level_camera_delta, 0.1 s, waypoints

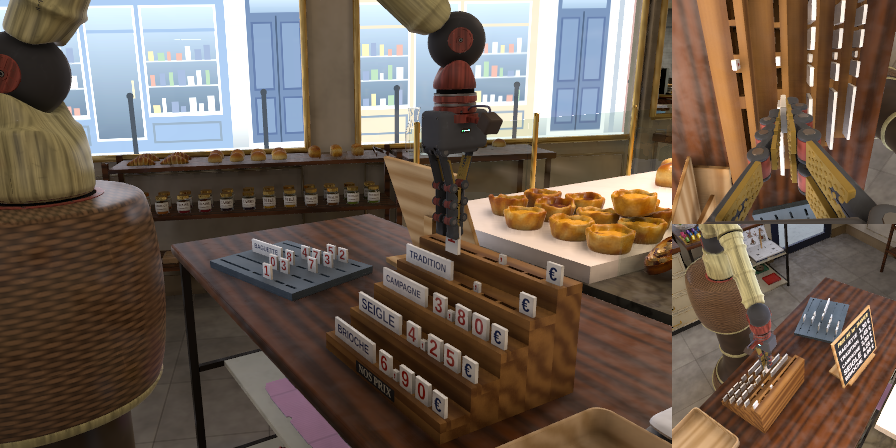R 178 238 890, 1 100 1, -88 1 -48, 5. Base. Camera 473, -1 25 97, 100 2 0

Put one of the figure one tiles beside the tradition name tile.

R520540480499501499495 B500500500
